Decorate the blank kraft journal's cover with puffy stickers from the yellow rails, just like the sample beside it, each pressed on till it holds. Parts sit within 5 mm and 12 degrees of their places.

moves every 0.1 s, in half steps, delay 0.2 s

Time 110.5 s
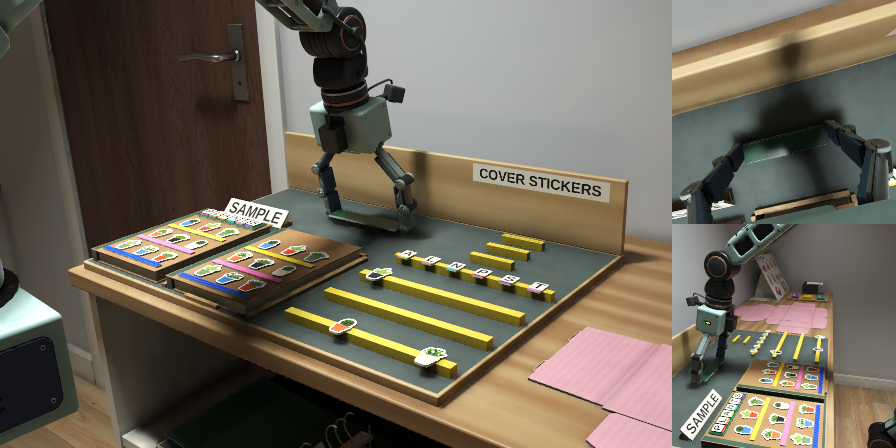C520 R505596517514598516575500433128e447482448

R472480468
R457484449
R447486434
R442492427
R442500429
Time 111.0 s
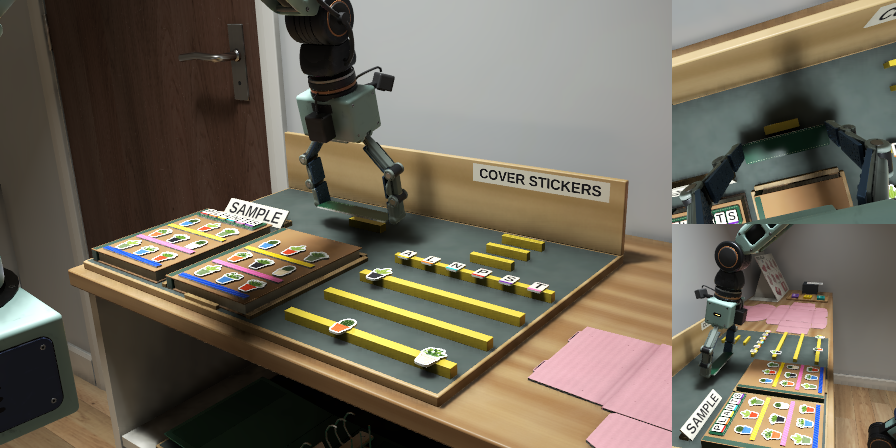C520 R500591510514598516575500433128e443472444

R454506445
R467508461
R483506481
R495502495
R500500500
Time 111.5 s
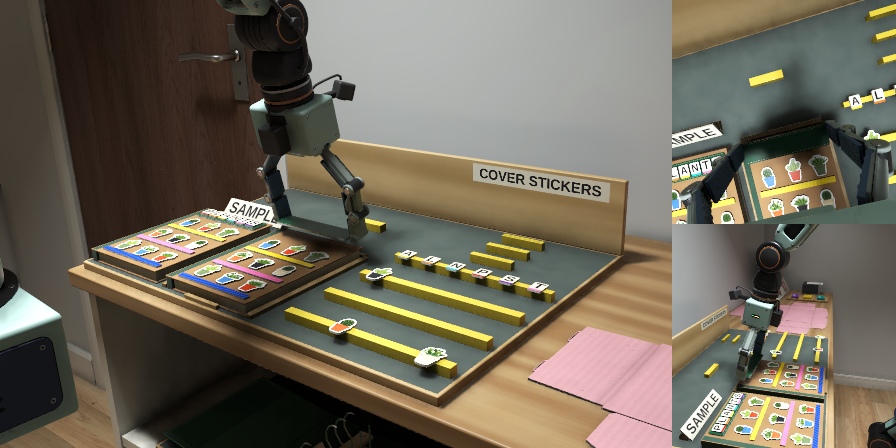C520 R487591494514598516575500433128e437460435

hold
hold
R500506500
R500512500
R500514500
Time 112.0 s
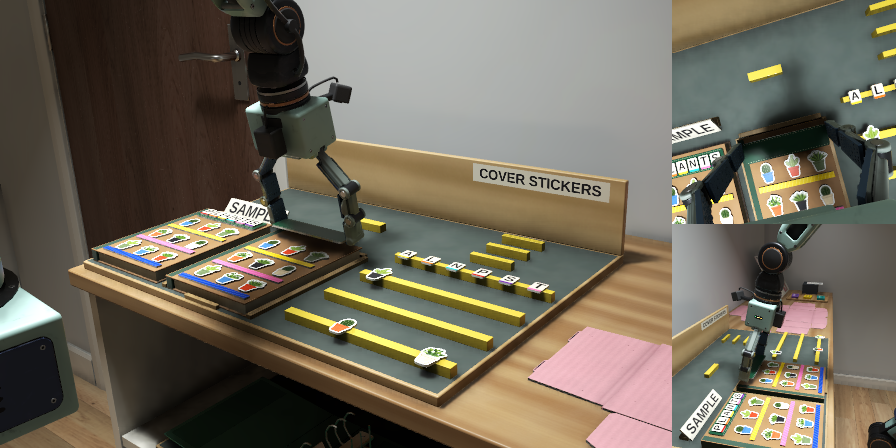C520 R486591493514598516575500433128e436459435

R500510500
R500506500
R500504500500500500509
hold
hold
